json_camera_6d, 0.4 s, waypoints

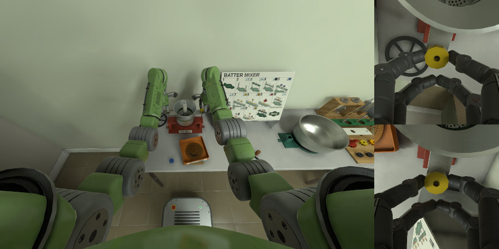R 116 -95 820, 0 58 82, -24 -79 56, 24, tips 19 -20 147, 18 20 146, -18 6 142, -18 -7 142. L -144 -86 813, 0 57 82, 23 80 -56, 24, tips 19 20 146, 18 -20 146, -18 -6 142, -18 6 142. Base. Head 0 55. Camera 810, 0 -57 -82
{"right": {"position": [0.116, -0.095, 0.820], "rotation": [-0.971, 0.195, -0.136, -0.238, -0.794, 0.560], "gripper": 0.024, "thumb": [0.019, -0.020, 0.147], "index": [0.018, 0.020, 0.146], "middle": [-0.018, 0.006, 0.142], "ring": [-0.018, -0.007, 0.142]}, "left": {"position": [-0.144, -0.086, 0.813], "rotation": [0.973, -0.188, 0.137, 0.233, 0.797, -0.557], "gripper": 0.024, "thumb": [0.019, 0.020, 0.146], "index": [0.018, -0.020, 0.146], "middle": [-0.018, -0.006, 0.142], "ring": [-0.018, 0.006, 0.142]}, "base": [0.000, 0.000, 0.000], "head": [-0.005, 0.955]}

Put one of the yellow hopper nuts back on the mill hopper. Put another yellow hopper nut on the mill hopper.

{"right": {"position": [0.116, -0.095, 0.820], "rotation": [-0.974, 0.184, -0.130, -0.225, -0.796, 0.562], "gripper": 0.032, "thumb": [0.019, -0.025, 0.147], "index": [0.018, 0.025, 0.146], "middle": [-0.018, 0.012, 0.142], "ring": [-0.018, -0.013, 0.143]}, "left": {"position": [-0.144, -0.087, 0.813], "rotation": [0.975, -0.179, 0.130, 0.221, 0.799, -0.559], "gripper": 0.032, "thumb": [0.019, 0.025, 0.147], "index": [0.018, -0.025, 0.147], "middle": [-0.018, -0.013, 0.143], "ring": [-0.018, 0.013, 0.143]}, "base": [0.000, 0.000, 0.000], "head": [-0.003, 0.955]}
